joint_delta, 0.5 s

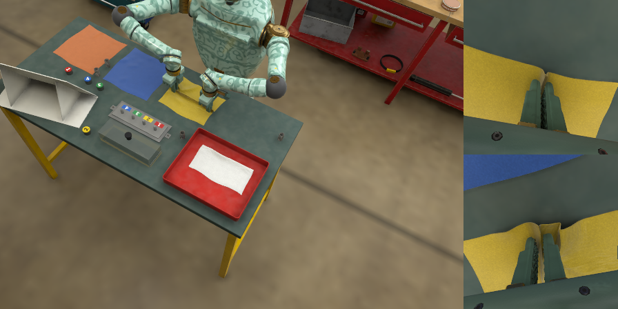R joints 106 35 -105 123 114 -92 30, 401 -117 864, -1 0 -100, -100 8 1, 9. L joints 108 28 -107 116 116 -90 21, 420 88 864, -1 1 -100, 100 -6 -1, 3. Torso joints 246. Base. Camera 1402 584 2271, -49 -17 -85, -46 88 9

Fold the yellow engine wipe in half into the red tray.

R512501503504517496502499 L511501503502519495499498 B500500500
